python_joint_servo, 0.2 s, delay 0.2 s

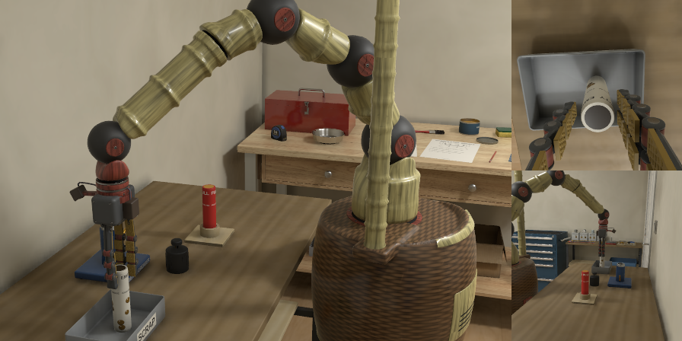R joints -60 30 22 76 0 53 -137, 364 581 986, 0 -1 -100, 29 -96 1, 49. Torso joints 254. Camera -572 1493 1628, 52 -79 -31, -83 -55 0
arm.servo_j([-1.051, 0.518, 0.382, 1.323, -0.007, 0.922, -2.383])
arm.gripper.move(0.049)
torso.move(0.254)

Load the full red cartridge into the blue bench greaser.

arm.servo_j([-1.050, 0.504, 0.371, 1.323, -0.007, 0.946, -2.384])
arm.gripper.move(0.056)
